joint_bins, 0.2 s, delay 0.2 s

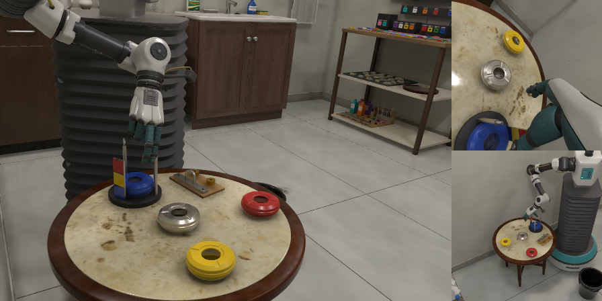R joints -49 50 127 2 -82 104, 154 -439 667, -24 6 -97, 34 -93 -14, 96, tips 15 -12 123, 24 106 124, 6 106 125, -10 40 66, -21 39 60. Torso joints 264. Base. Camera 374 -1310 1030, -3 92 -38, 100 6 6

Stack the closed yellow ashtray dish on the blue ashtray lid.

148 131 101 139 152 91 255 128 128 128 128 128 128 128 128 128 128 128 128 128 128 128 128 128 128 128
